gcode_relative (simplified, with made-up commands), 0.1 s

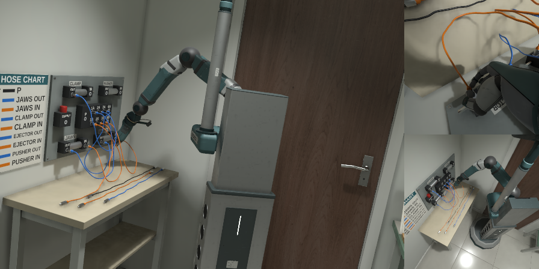R 447 514 140, 82 23 -53, -57 46 -68, 2, tips 19 33 107, 20 57 107, 6 44 63. Base. Camera -1653 522 602, 96 -20 -18, -18 -97 15

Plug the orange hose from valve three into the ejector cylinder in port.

G91 G1 X0.0 Y2.6 Z1.8 A0.0 B0.0 C0.0 S0.0
M100 (thumb) 0.4 3.8 -2.9
M100 (index) 0.6 -3.4 -1.9
